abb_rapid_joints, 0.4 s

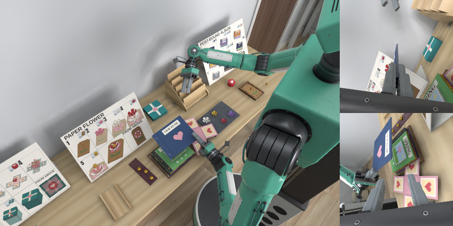R joints 33 24 -36 76 -89 89 -31, 563 -102 1047, -30 76 -58, 70 -23 -67, 40. L joints -10 22 -57 93 66 52 44, 396 52 965, 97 -23 11, 6 -19 -98, 3. Torso joints 911. Base. Camera 112 671 2068, 34 -48 -81, -80 -60 1
T_ROB_R: MoveAbsJ [32.5,24.3,-35.7,76.3,-88.8,89.0,-30.9], vmax, fine, tool0;
T_ROB_R: g_MoveTo 40.1;
T_ROB_L: MoveAbsJ [-10.0,22.4,-57.0,92.6,66.3,51.9,43.7], vmax, fine, tool0;
T_ROB_L: g_MoveTo 3.4;
Set_torso [910.7];
Set_base [0.0,0.0,0.0];

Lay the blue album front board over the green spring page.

T_ROB_R: MoveAbsJ [33.2,23.2,-38.5,77.4,-96.0,87.0,-44.6], vmax, fine, tool0;
T_ROB_L: MoveAbsJ [-10.3,20.5,-56.1,84.1,68.7,54.0,44.7], vmax, fine, tool0;
T_ROB_L: g_MoveTo 0.0;
Set_base [-0.1,-0.1,0.0];
